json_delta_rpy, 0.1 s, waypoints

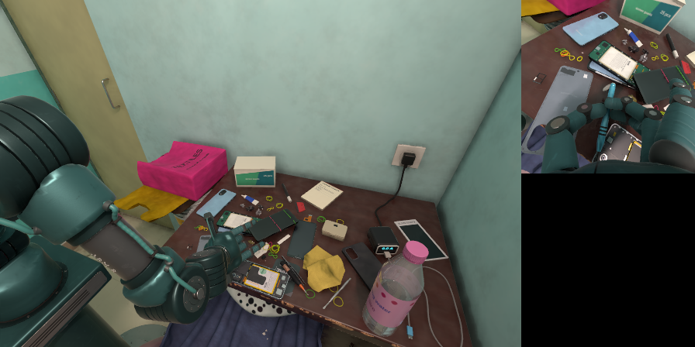R 331 -429 50, 71 29 -64, 54 -81 24, 0, tips 0 -12 129, 35 91 138, 12 3 130, -12 10 131, -35 93 137. Camera -33 -712 621, 74 34 -58, 38 -92 -5

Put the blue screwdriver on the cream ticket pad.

{"arm": {"position": {"x": 0.1, "y": -0.2, "z": 0.1}, "rotation": {"roll": -0.1, "pitch": -0.1, "yaw": -0.1}, "thumb": {"thumb_x": 0.0, "thumb_y": 3.0, "thumb_z": -1.6}, "index": {"index_x": 0.0, "index_y": -0.6, "index_z": 0.3}, "middle": {"middle_x": 0.0, "middle_y": -0.5, "middle_z": 0.3}, "ring": {"ring_x": 0.0, "ring_y": -3.7, "ring_z": -2.0}, "little": {"little_x": 0.0, "little_y": 2.1, "little_z": -1.4}}}
